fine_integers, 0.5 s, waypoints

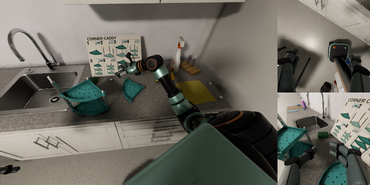R 627 -214 196, 72 51 -47, 58 -82 -1, 29, tips 0 -23 145, 12 23 147, -12 22 146. L 377 359 158, 0 -1 -100, 0 -100 1, 126, tips 0 75 145, 12 -74 147, -12 -74 147. Base. Head -32 48. Camera 115 -31 595, 57 -36 -74, -53 -85 1
62701,-21408,19620,-23370,-7382,-13997,2868,0,-2306,14493,1151,2295,14689,-1151,2248,14635,37662,35890,15809,31314,5,33,12610,0,7513,14545,1152,-7408,14653,-1151,-7408,14653,0,0,0,-5575,8371

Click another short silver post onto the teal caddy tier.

63190,-22585,19078,-23331,-7315,-13953,2882,0,-2228,14495,1151,2305,14684,-1152,2180,14628,38195,34739,16012,31405,-8,-34,12610,0,7515,14544,1151,-7409,14652,-1152,-7409,14652,3948,-7912,-829,-5564,8372
